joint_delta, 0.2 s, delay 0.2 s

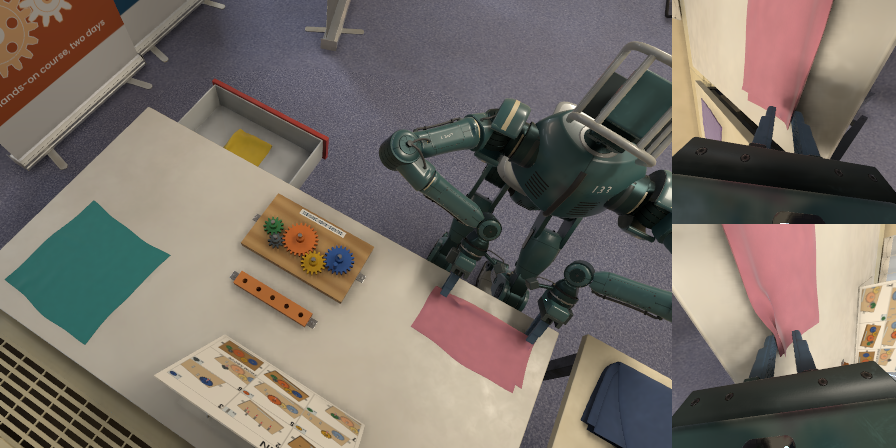R joints 105 39 -117 133 -140 78 17, 452 -134 832, 71 -2 -71, 71 -2 71, 24. L joints 108 35 -121 133 -139 76 21, 446 115 829, 70 -1 -71, -71 1 -70, 24. Torso joints 256. Base. Camera 934 -277 1955, -40 -17 -90, -51 86 6

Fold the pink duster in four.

R527508508530555506499504 L532508507533555502499504 T498 B500500500
